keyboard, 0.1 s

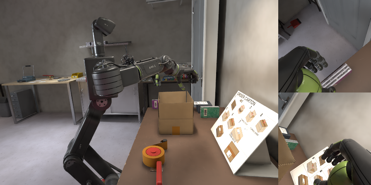R 243 180 860, 38 89 26, 73 -46 51, 46, tips 15 16 124, 21 77 126, 4 78 125, -13 78 122, -27 79 109. L 157 298 1488, 9 95 -30, -37 -24 -90, 47, tips 15 -16 124, 21 -77 126, 4 -78 125, -12 -78 121, -27 -80 109. Base. Camera 528, -2 23 97, 100 7 0

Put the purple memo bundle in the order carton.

R> x1 L> d2 f20 w2 q1
